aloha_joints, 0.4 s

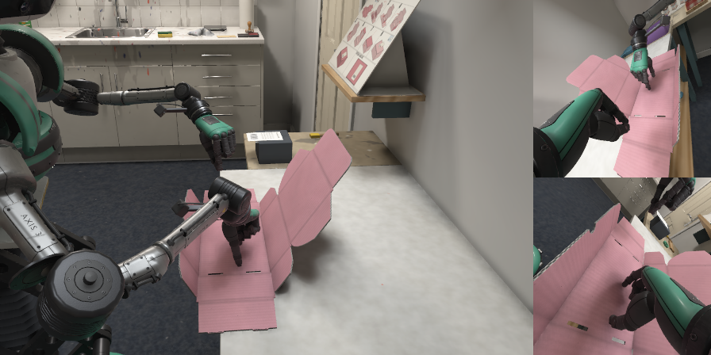R joints 41 45 -51 104 69 -58 -35, 468 -95 817, 12 -3 -99, 26 96 0, 41, tips 14 10 125, 14 88 126, 6 44 72, -10 40 64, -21 40 58. L joints 33 57 -32 110 95 -53 -40, 477 146 920, 12 -28 -95, -40 86 -31, 0, tips 14 -38 125, 17 -49 125, 6 -44 72, -10 -40 64, -21 -39 58. Torso joints 262. Base. Camera 279 -937 1415, 26 86 -43, 96 -28 1
[0.573, 0.997, -0.563, 1.911, 1.651, -0.918, -0.700, 0.00, 0.014, -0.038, 0.125, 0.017, -0.049, 0.125, 0.006, -0.044, 0.072, -0.010, -0.040, 0.064, -0.021, -0.039, 0.058, 0.720, 0.783, -0.891, 1.821, 1.198, -1.020, -0.618, 0.43, 0.014, 0.010, 0.125, 0.014, 0.088, 0.126, 0.006, 0.044, 0.072, -0.010, 0.040, 0.064, -0.021, 0.040, 0.058, 0.262, 0.000, 0.000, 0.000]

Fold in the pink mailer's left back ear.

[0.425, 0.804, -0.311, 1.850, 1.557, -1.083, -0.786, 0.00, 0.015, -0.043, 0.124, 0.017, -0.050, 0.125, 0.006, -0.044, 0.072, -0.010, -0.041, 0.063, -0.021, -0.039, 0.058, 0.710, 0.781, -0.896, 1.804, 1.202, -1.010, -0.634, 0.51, 0.015, 0.003, 0.125, 0.015, 0.091, 0.126, 0.006, 0.044, 0.072, -0.010, 0.040, 0.064, -0.021, 0.040, 0.057, 0.261, 0.000, 0.000, 0.000]
